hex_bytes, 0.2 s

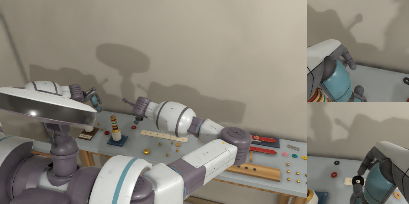R -134 922 1183, -36 90 23, 53 0 85, 13, tips 24 34 134, 26 79 136, 9 55 84. L -388 951 1364, 42 90 9, 23 -1 -97, 28, tips 24 -24 133, 25 -92 135, 9 -54 92. Camera 1934, -4 57 82, 100 7 0

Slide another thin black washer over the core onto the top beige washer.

A3576C88A87680C70CEBC800800800800800800800800800800800800800800800C26800800800800800800800800800
